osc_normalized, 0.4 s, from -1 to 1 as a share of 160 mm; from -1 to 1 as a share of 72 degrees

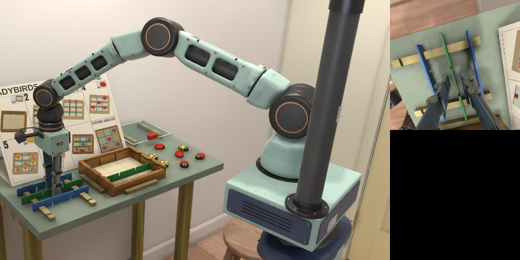R 633 219 33, 0 0 -100, 98 -18 0, 25. Camera -354 959 731, 52 -76 -38, -80 -59 8

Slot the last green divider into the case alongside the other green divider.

[-0.002, 0.001, 0.000, 0.000, 0.000, 0.000, 0.98]
